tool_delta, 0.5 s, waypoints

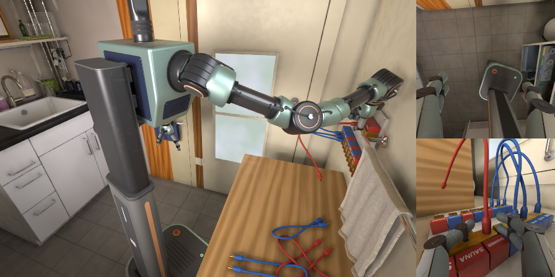R 607 397 790, 18 85 50, 27 -53 81, 37, tips 0 -28 145, 12 26 147, -12 27 147. L -254 685 1087, 0 100 0, 89 0 -46, 126, tips 0 75 145, 12 -74 147, -12 -74 147. Base. Camera 1523, -1 51 86, 100 2 0

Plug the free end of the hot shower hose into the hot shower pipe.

R517500452505499504499t500501500i500500500m500499500 L500500500500500500500 B500500500
